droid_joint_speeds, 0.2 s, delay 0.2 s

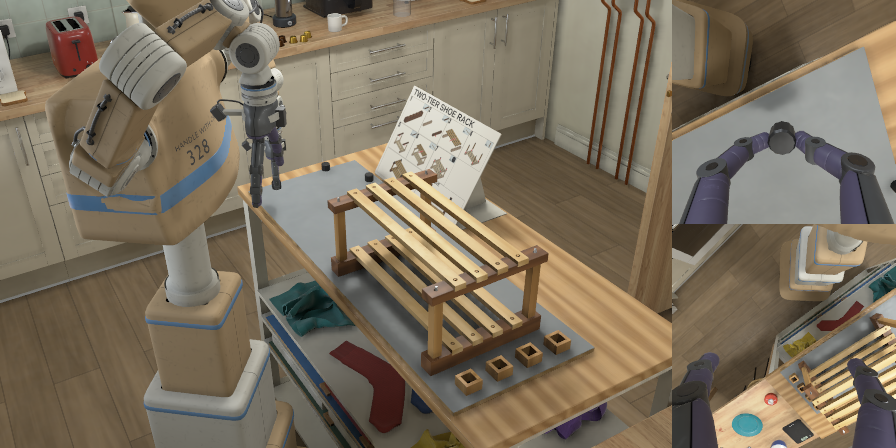R joints 144 28 -100 116 -84 50 87, 284 -200 526, 0 0 -100, 0 100 0, 126, tips 0 -74 146, 0 74 147. L joints 46 100 -118 113 -19 -15 16, 58 537 99, 0 1 -100, -28 96 0, 20, tips 0 17 145, 0 -20 146. Torso joints 750. Base. Camera 665 -1327 1161, -19 83 -53, 98 20 -5

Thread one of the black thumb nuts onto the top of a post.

[0.00, 0.00, 0.00, 0.00, 0.00, 0.00, 0.00, 0.00, 0.000, 0.000, 0.000, 0.000, 0.000, 0.000, 0.29, -0.27, 0.64, 0.49, -1.11, -0.27, 1.24, 0.96, 0.000, 0.000, 0.000, 0.000, 0.000, 0.000, 0.000, 0.000, 0.000, 0.00]
